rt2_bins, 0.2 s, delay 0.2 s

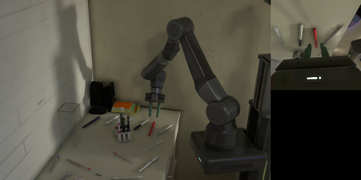R 326 -311 70, 18 45 -87, -92 38 0, 31. Base. Camera 630 1256 977, -12 -90 -43, -99 13 -1

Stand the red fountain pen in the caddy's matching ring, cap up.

0 128 128 128 128 128 128 183 128 128 128
